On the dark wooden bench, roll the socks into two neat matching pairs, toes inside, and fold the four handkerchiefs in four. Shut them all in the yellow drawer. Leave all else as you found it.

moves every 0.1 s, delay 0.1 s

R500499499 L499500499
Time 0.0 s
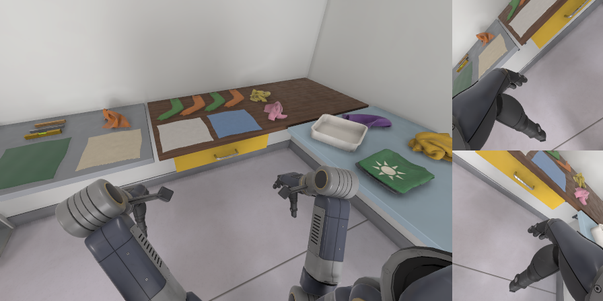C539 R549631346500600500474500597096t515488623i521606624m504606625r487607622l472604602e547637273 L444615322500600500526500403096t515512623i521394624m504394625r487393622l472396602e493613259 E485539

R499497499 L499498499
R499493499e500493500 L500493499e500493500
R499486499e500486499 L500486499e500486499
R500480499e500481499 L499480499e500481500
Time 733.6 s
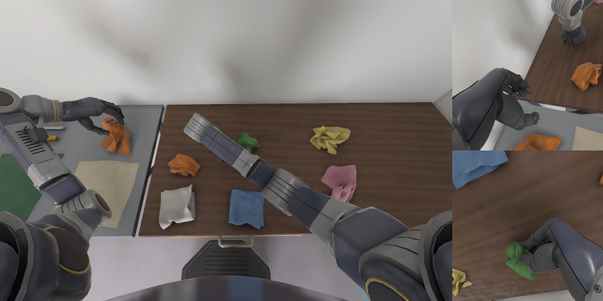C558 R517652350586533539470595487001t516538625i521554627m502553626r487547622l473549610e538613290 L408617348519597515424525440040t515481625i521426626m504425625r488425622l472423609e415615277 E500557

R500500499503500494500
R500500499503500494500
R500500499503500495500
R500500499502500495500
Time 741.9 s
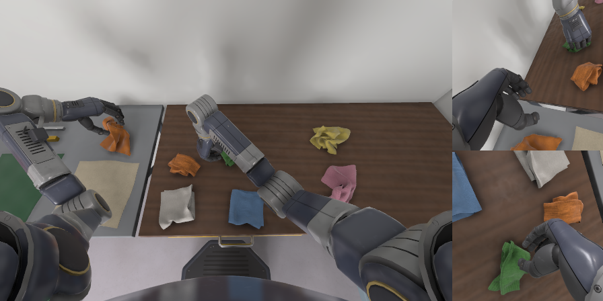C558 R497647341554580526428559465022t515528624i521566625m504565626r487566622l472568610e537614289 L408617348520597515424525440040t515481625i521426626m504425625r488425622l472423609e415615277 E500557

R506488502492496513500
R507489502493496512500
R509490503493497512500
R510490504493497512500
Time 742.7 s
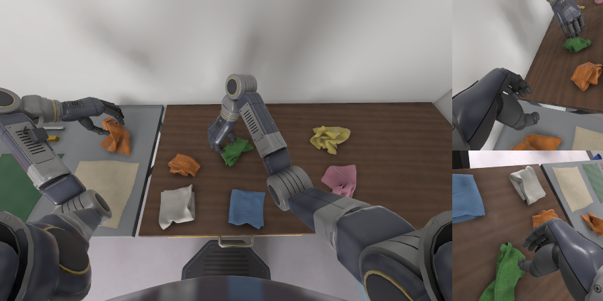C558 R503640344519598510417521447022t515528624i521566625m504565626r487566622l472568610e542612293 L408617348519597515424525440040t515481625i521426626m504425625r488425622l472423609e415615277 E500557

R511496505495497509500
R511496504496498508500
R511497504496498507500
R510497504496498506500
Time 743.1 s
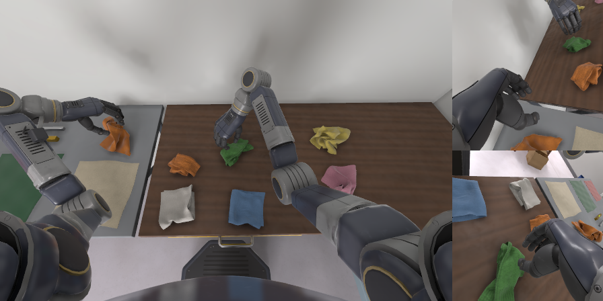C558 R507638346506600503418507443022t515528624i521566625m504565626r487566622l472568610e545610295 L408617348520597515424525440040t515481625i521426626m504425625r488425622l472423609e415615277 E500557

R509498503497498505500
R509499503497499505500
R508499503497499505500
R508499502498499504500
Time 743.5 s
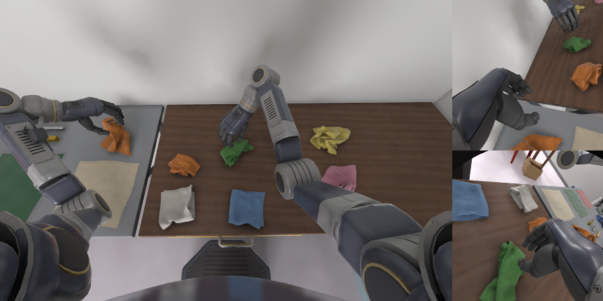C558 R510638348498600498419497441022t515528624i521566625m504565626r487566622l472568610e546608297 L408617348520597515424525440040t515481625i521426626m504425625r488425622l472423609e415615277 E500557

R506499501499499502500
hold
hold
hold
hold
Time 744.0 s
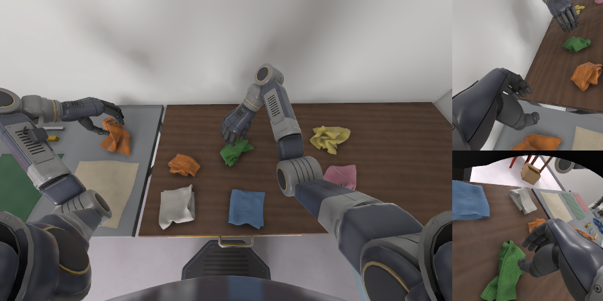C558 R511638348496600497420495441022t515528624i521566625m504565626r487566622l472568610e547607298 L408617348520597515424525440040t515481625i521426626m504425625r488425622l472423609e414615277 E500557

R500502499500500501500t500496500i500504500m500504500r500504500l500504500
R500504500499499501500t500490500i500510500m500510500r500510500l500510500
R500505501499499501500
R500505502499499501500
R500506502499499502500
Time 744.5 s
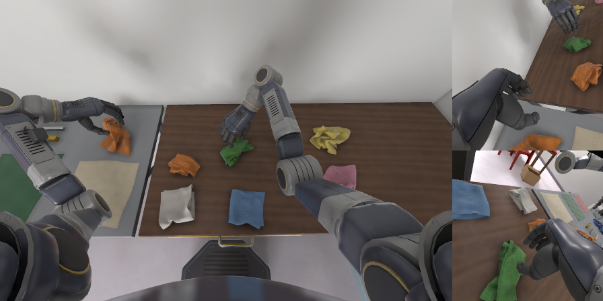C558 R510640349495600496420493440040t515519624i521575625m504575626r487575622l472577610e547606299 L408617348519597515424525440040t515481625i521426626m504425625r488425622l472423609e414615277 E500557

R500507501499499502500
R500508501499498502500
R500508502499498502500
R500509503499498502500
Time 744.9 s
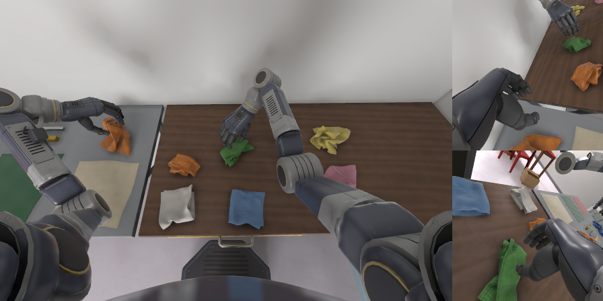C558 R510643350492599494422490438042t515518624i521576625m504575626r487576622l472578610e547605300 L408617348519597515424525440040t515481625i521426626m504425625r488425622l472423609e414615277 E500557

R500510503499498502500
R500511501498498502500
R501511500498498502500
R501511500
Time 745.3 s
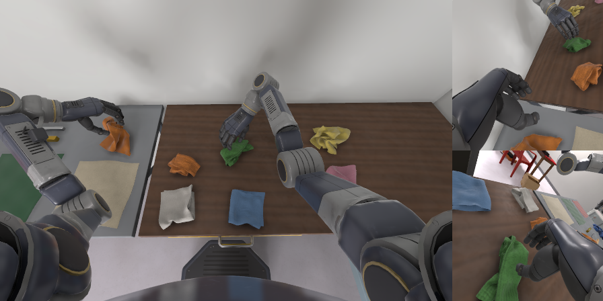C558 R509648351489599490424486436042t515518624i521576625m504575626r487576622l472578610e547602303 L408617348519597515424525440040t515481625i521426626m504425625r488425622l472423609e414615277 E500557

R501510499
R501510498
R501510498
R501509499
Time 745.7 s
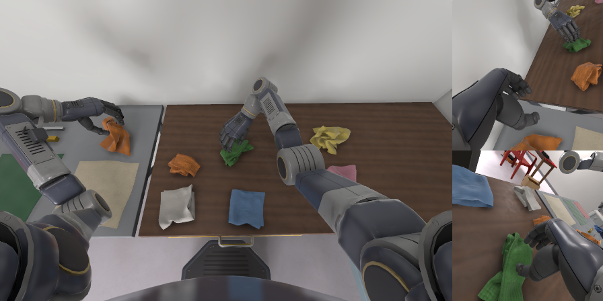C558 R510653351489599490425485436042t515518624i521576625m504575626r487576622l472578610e546601303 L408617348519597515424525440040t515481625i521426626m504425625r488425622l472423609e414615277 E500557

R501508499
R501507498
R501506498
R501505499
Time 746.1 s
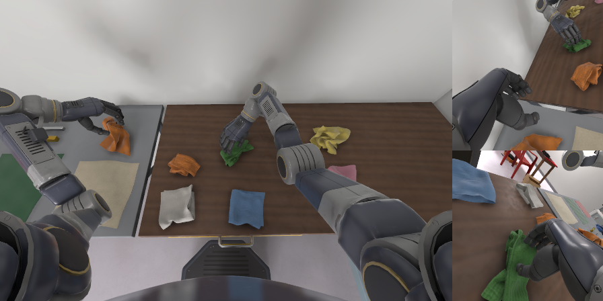C558 R510657351489599490425485436042t515518624i521576625m504575626r487576622l472578610e546601303 L408617348519597515424525440040t515481625i521426626m504425625r488425622l472423609e414615277 E500557

R501504499
R501504498
R501504498
R501503498
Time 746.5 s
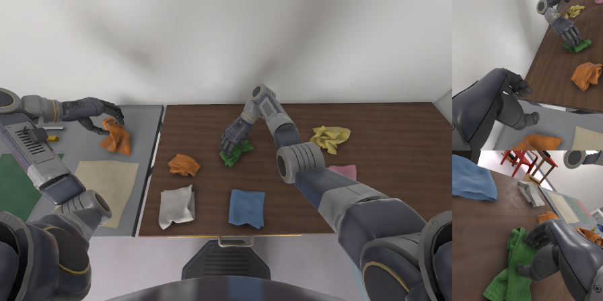C558 R510659351489599490425485436042t515518624i521576625m504575626r487576622l472578610e546600304 L408617348519597515424525440040t515481625i521426626m504425625r488425622l472423609e414615277 E500557

R501502499
hold
hold
hold
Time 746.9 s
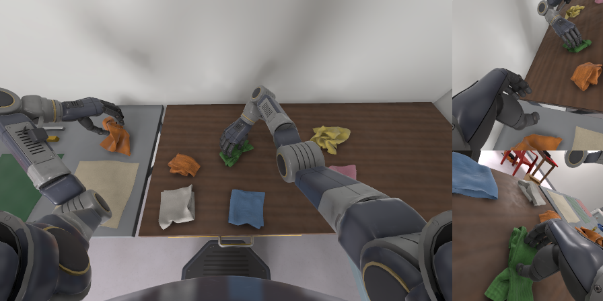C558 R510660352489599490425485436042t515518624i521576625m504575626r487576622l472578610e546600304 L408617348520597515424525440040t515481625i521426626m504425625r488425622l472423609e414615277 E500557

hold
R501500498
R500502498
R500503498
R501502498
R501502498
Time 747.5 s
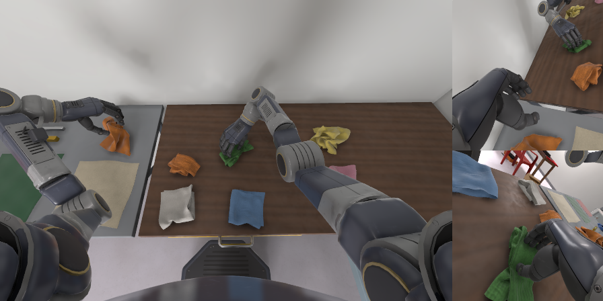C558 R509661352489599490425485436042t515518624i521575625m504575625r487576622l472578610e546599304 L408617348519597515424525440040t515481625i521426626m504425625r488425622l472423609e414615277 E500557

R501503498
hold
hold
R501503497m500500499
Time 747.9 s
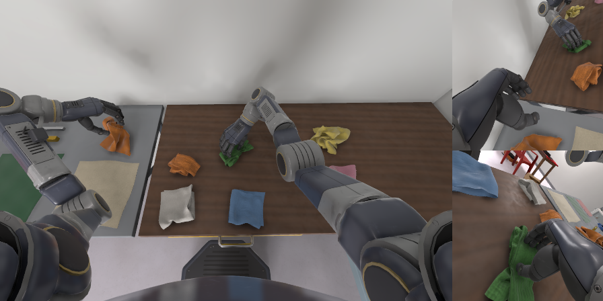C557 R509661352489599490425485436042t515519624i521575625m504575625r487576622l472578610e546599305 L408617348520597515424525440040t515481625i521426626m504425625r488425622l472423609e414615277 E500557

hold
R501503497
Rt500499500
R501504497m500500501
hold
hold
Ri501499501m500500501
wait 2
Rt500499501
hold
Ri499500500
R501504497t499499500i499501499
hold
R501503497
Rm500501500
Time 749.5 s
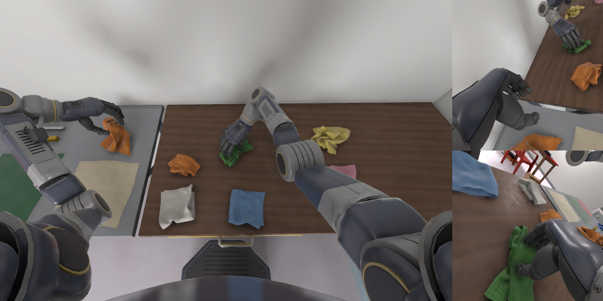C557 R509661352489599490425485436042t515518624i521575625m504575625r487576622l472578610e546599305 L408617348520597515424525440040t515481625i521426626m504425625r488425622l472423609e414615277 E500557

hold
hold
Rm500501501
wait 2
Rt499505500i500496500m500495500r500495500l500496500
R501504497t500505500
Rt500505500i500496500m500495500r500495500l500496500
Rt500504500i500496500m500495500r500495500l500496500
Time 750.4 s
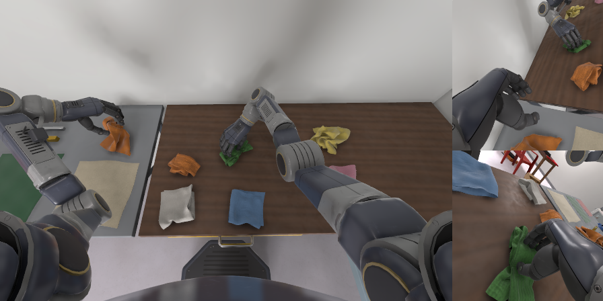C557 R509661352489599490425485436035t515522624i521572625m504572625r487571622l472574610e546599305 L408617348519597515424525440040t515481625i521426626m504425625r488425622l472423609e414615277 E500557

Rt500504500i500496500m500495500r500495500l500495500
Rt500505500i500495500m500495500r500495500l500495500
Rt500505500i500495500m500495500r500495500l500494500
Rt500505500i500495500m500495500r500495500l501494500
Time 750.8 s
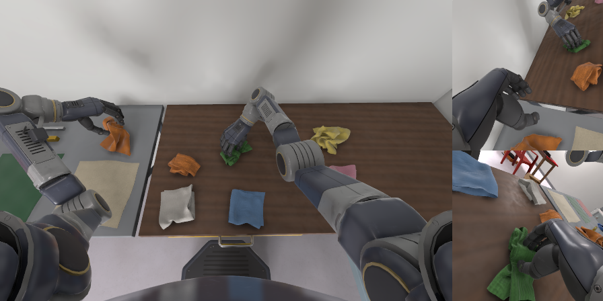C557 R509661352488599490425485436027t515526625i521568625m504568625r487565622l472567610e546599305 L408617348520597515424525440040t515481625i521426626m504425625r488425622l472423609e415615277 E500557

Rt500505500i500495500m500495500r500495500l501494500
Rt500506500i500494500m500495500r500495500l500494500
Rt500506500i500494500m500495500r500494500l500494500
Rt500506500i500493500m500495500r500494500l500494500
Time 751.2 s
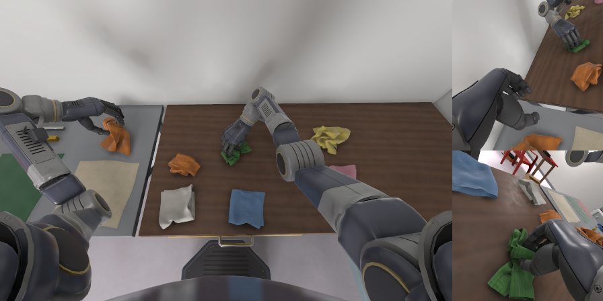C557 R509661352488599490425485436018t515531625i521563626m504563625r487560622l472559610e546599305 L408617348520597515424525440040t515481625i521426626m504425625r488425622l472423609e415615277 E500557

Rt500507499i500492499m500495500r500494500l500494500
R502505498t500508499i500491499m500499500r500494499l500494500
Rt500508499i500491499m500501500r500493499l500494499
R503504498t500504499i500496499m500499500r500496499
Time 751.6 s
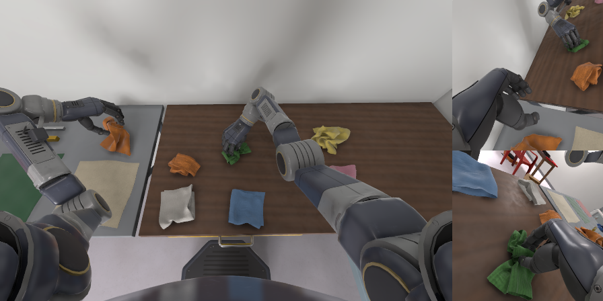C557 R509661352488599490425484436011t515535625i521559627m504561625r487553622l472552609e546599305 L408617348520597515424525440040t515481625i521426626m504425625r488425622l472423609e415615277 E500557

Rt501517495i499488496m500494499r500499500l500502500
Rt503531486i499481492m500490497r501500500
Rt505540477i498475488m501487495
Rt505538478i498475488r500499500l501500500
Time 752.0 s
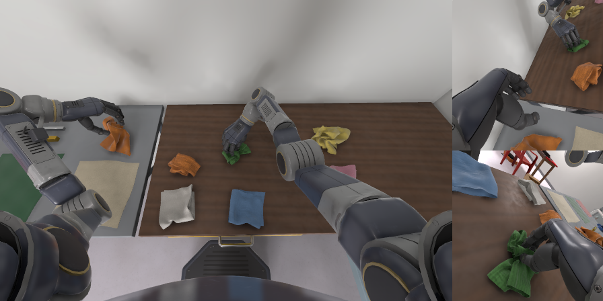C557 R509661352488599490425484436002t515541623i523558626m504559625r488552622l472553609e546599305 L408617348520597515424525440040t515481625i521426626m504425625r488425622l472423609e415615277 E500557

Rt505536479
Rl500499500
Ri498474488
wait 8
R502505497
hold
R502504497
hold
hold
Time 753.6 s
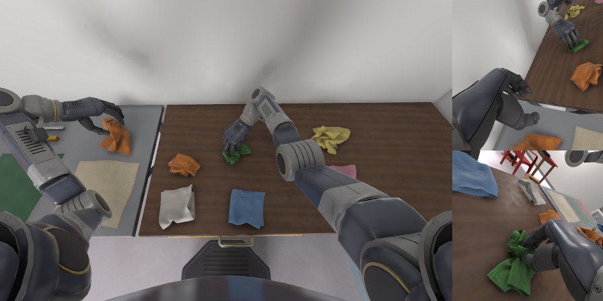C557 R509661352488599490425485436002t515541623i522558627m504559625r487552622l472552609e546599305 L408617348520597515424525440040t515481625i521426626m504425625r488425622l472423609e415615277 E500557

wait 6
R502503497501500498500
R501502497502500497500
R501501497503499496500
R501500496503499496500
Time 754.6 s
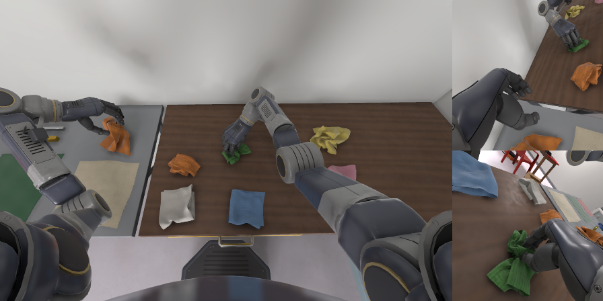C557 R509661352490599492425488435002t515541623i522558627m504559625r487552622l472552609e546601303 L408617348520597515424525440040t515481625i521426626m504425625r488425622l472423609e415615277 E500557

R501499496503500496500
R501498497504500495500
R501497497504500495500
R501496497504500495500
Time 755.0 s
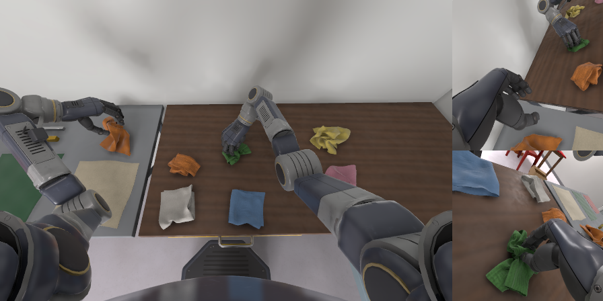C558 R509660351497600498424496435002t515541623i522558626m504559625r487551622l472552609e546606299 L408617348520597515424525440040t515481625i521426626m504425625r488425622l472423609e415615277 E500557

R501495497504500495500
R500495497504500495500
R500495498505500494500
R500495498506500494500r500499500
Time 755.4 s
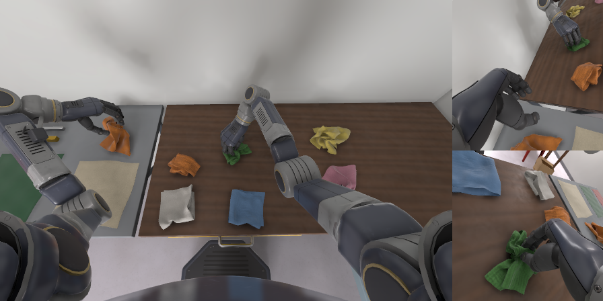C558 R509658351505600504424506435002t515541623i522557626m504558625r487551622l472552609e546608297 L408616348519597515424525440040t515481625i521426626m504425625r488425622l472423609e414615277 E500557

R500494497506500494500
R500493497506500493500
R500494498506499492500
R499494498507499492500
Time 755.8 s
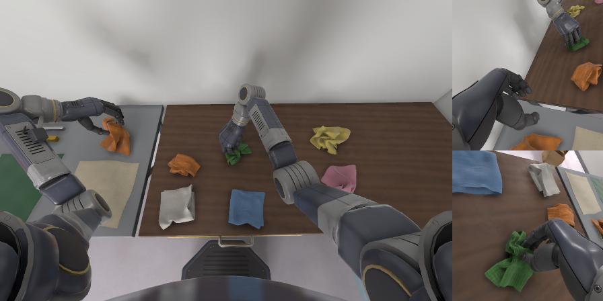C558 R509656350515598513426520436002t515541623i522557626m504558625r487550622l472552609e545611294 L408616348520597515424525440040t515481625i521426626m504425625r488425622l472423609e414615277 E500557

R499494498507500492500m500489495
R500494498507500492500
R500493498508500491500
R500493498508500491500
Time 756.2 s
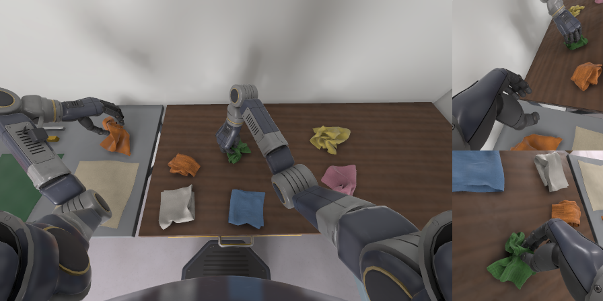C558 R509653350527593523430535438002t515541623i522557626m504558625r487550622l472552609e545612292 L408617348520597515424525440040t515481625i521426626m504425625r488425622l472423609e415615277 E500557

R500494498508500491500
R500494498509500490500
R501493499509500490500
R501493499509500491500
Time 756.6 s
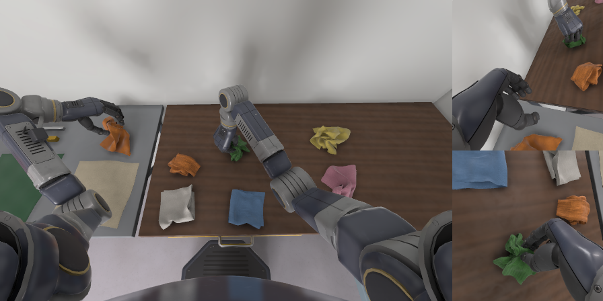C558 R509650351541585534436553444001t515541623i522557626m504558625r487550622l472552609e544613291 L408617348520597515424525440040t515481625i521426626m504425625r488425622l472423609e415615277 E500557

R501495499508500490500
R501496499508500490500t506536479
R501496500509500490500
R501498499509500491500
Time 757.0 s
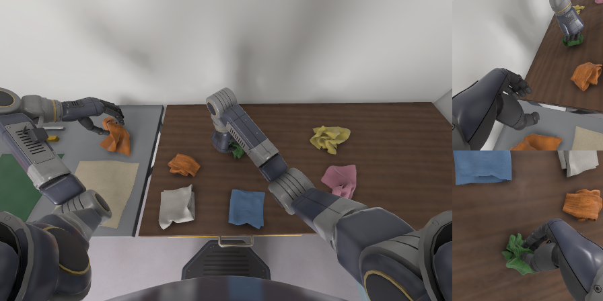C558 R510647351552573544445569452001t515541623i522557626m504558625r487550622l472552609e543614290 L408617348519597515424525440040t515481625i521426626m504425625r488425622l472423609e415615277 E500557

R502499499508500491500
R502500500508500491500
R502501500508500491500
R502501500508500491500
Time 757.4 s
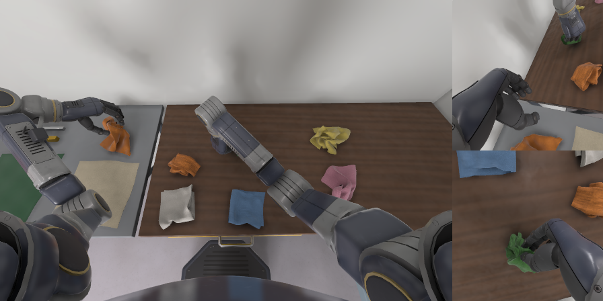C558 R511647352562559553456581461001t515541623i522557626m504558625r487550622l472552609e542615289 L408617348519597515424525440040t515481625i521426626m504425625r488425622l472423609e415615277 E500557

R502501500507500492500
R503501501507500492500
R503501501507499492500
R503501501506499493500
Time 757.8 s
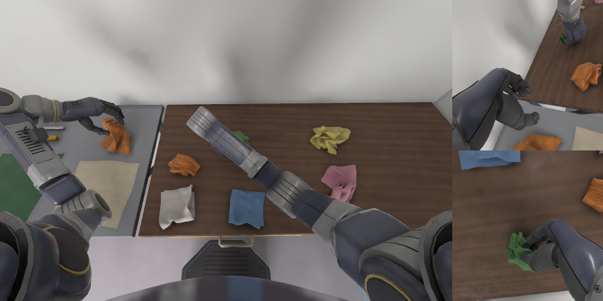C558 R512647353568544558467590471001t515541623i522557626m504557625r487550622l472552609e542615288 L408617348519597515424525440040t515481625i521426626m504425625r488425622l472423609e415615277 E500557

R503501501506500494500
R503501501506500494500
R503500500505500494500
R503500500505500495500
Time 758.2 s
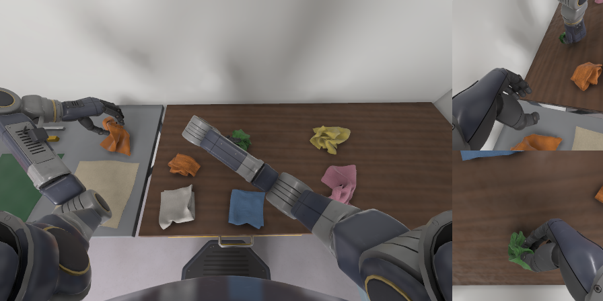C558 R513647354572532562476595479001t515541623i522557626m504557625r487550622l472552609e541615288 L408617348519597515424525440040t515481625i521426626m504425625r488425622l472423609e415615277 E500557

R503500501505500495500
R503501501504500495500
R503500501504500496500
R503500501504500496500
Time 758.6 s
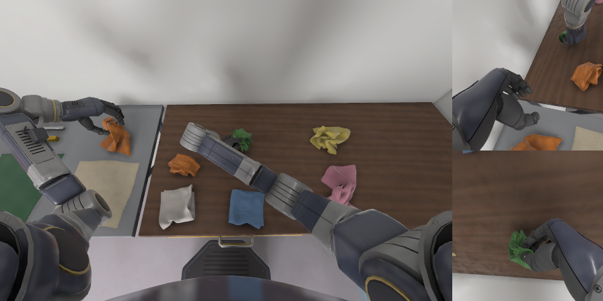C558 R514647355574522563484597485001t515541623i522557626m504557625r487550622l472552609e541615288 L408617348519597515424525440040t515481625i521426626m504425625r488425622l472423609e415615277 E500557

R503500500503500496500
R502500500503500497500
R503500501503500497500
R503500501503500497500
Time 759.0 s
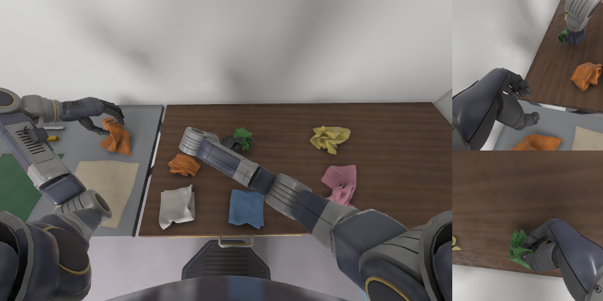C558 R515647355575515564489599490001t515541623i522557626m504557625r487550622l472552609e541615288 L408617348519597515424525440040t515481625i521426626m504425625r488425622l472423609e415615277 E500557

R502500500502500498500
hold
hold
hold
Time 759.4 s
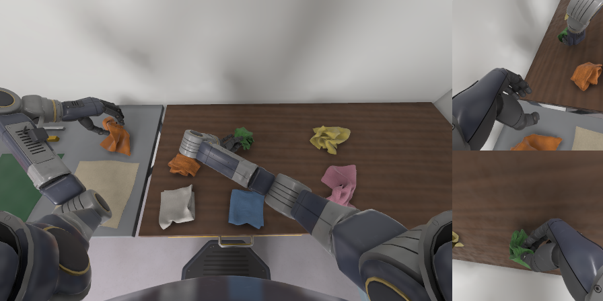C558 R515647356575512564491599492001t515541623i522557626m504557625r487550622l472552609e541615288 L408617348519597515424525440040t515481625i521426626m504425625r488425622l472423609e415615277 E500557

hold
hold
hold
hold
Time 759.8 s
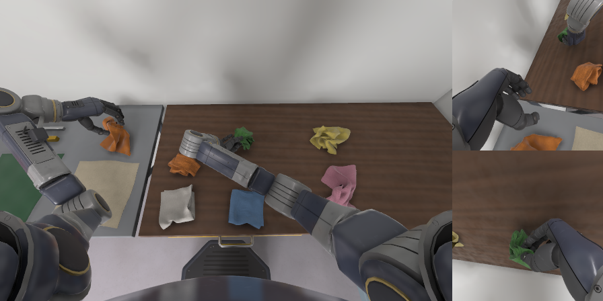C558 R515647356575512564491599492001t515541623i522557626m504557625r487550622l472552609e541615288 L408617348520597515424525440040t515481625i521426626m504425625r488425622l472423609e415615277 E500557

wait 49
R501501499
R501502499
R501503499
R501504500
R501504500
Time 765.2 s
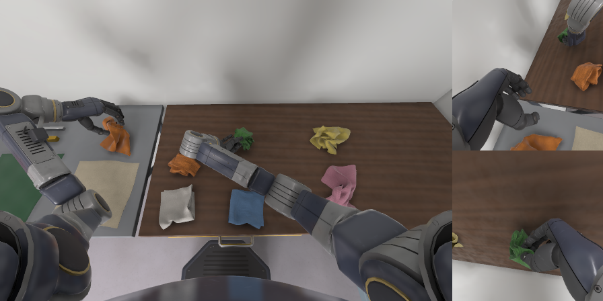C558 R515648356575512564491599492001t515541623i522557626m504557625r487550622l472552609e540615288 L408617348519597515424525440040t515481625i521426626m504425625r488425622l472423609e415615277 E500557

R501504499
R500504499
R500505499
R500504499
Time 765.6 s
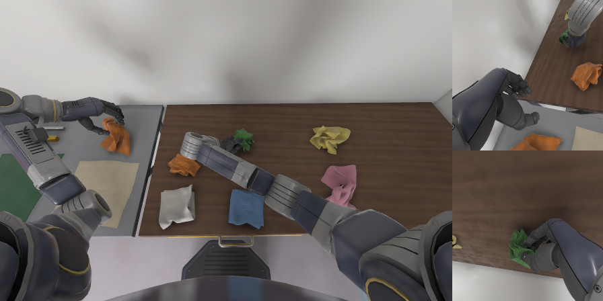C558 R515650356576512564491599492001t515541623i522557626m504557625r487550622l472552609e540616287 L408617348519597515424525440040t515481625i521426626m504425625r488425622l472423609e415615277 E500557

R499504497
R498504497
R498504496
R498503496
